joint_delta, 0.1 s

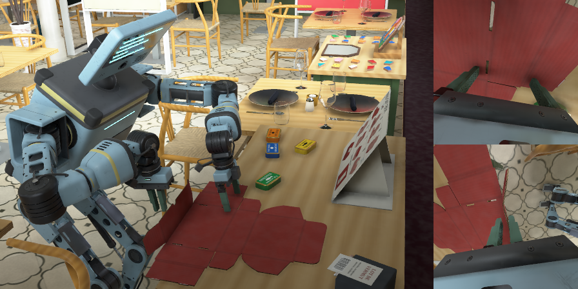R joints 116 52 -77 127 86 -93 -25, 437 -198 891, 13 7 -99, -98 -14 -14, 14. L joints 119 21 -98 95 76 -80 84, 546 67 796, 19 3 -98, -15 99 0, 110. Torso joints 333. Base. Camera 1196 -1307 1692, -41 81 -42, 90 44 -4

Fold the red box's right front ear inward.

R477582513536549502461510 L489500493496497508494501 B500500500
